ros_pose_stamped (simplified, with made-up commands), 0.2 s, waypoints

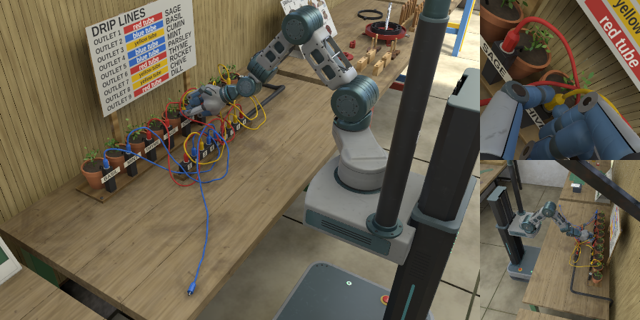R 734 -46 118, 85 28 -46, 31 -95 -1, 4, tips 0 -22 159, -17 0 123, 0 0 147, 23 0 94. Base. Camera -217 1057 916, 45 -68 -58, -84 -54 -1
pose: {position: {x: 0.7338, y: -0.0458, z: 0.1182}, orientation: {x: -0.843, y: -0.131, z: -0.515, w: 0.085}}
gripper: {position: 0.0038}
thumb: {thumb_x: 0.0000, thumb_y: -0.0223, thumb_z: 0.1592}
index: {index_x: -0.0173, index_y: 0.0000, index_z: 0.1225}
middle: {middle_x: 0.0000, middle_y: 0.0005, middle_z: 0.1467}
ring: {ring_x: 0.0227, ring_y: 0.0000, ring_z: 0.0939}
base: {forward: 0.0000, left: 0.0000, turn_left: 0.000}

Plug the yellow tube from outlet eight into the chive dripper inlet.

pose: {position: {x: 0.7332, y: -0.0485, z: 0.1102}, orientation: {x: -0.845, y: -0.124, z: -0.511, w: 0.096}}
gripper: {position: 0.0000}
thumb: {thumb_x: 0.0000, thumb_y: -0.0041, thumb_z: 0.1506}
index: {index_x: -0.0238, index_y: 0.0000, index_z: 0.1136}
middle: {middle_x: 0.0000, middle_y: -0.0121, middle_z: 0.1372}
ring: {ring_x: 0.0236, ring_y: 0.0000, ring_z: 0.0984}
base: {forward: 0.0001, left: 0.0000, turn_left: 0.000}
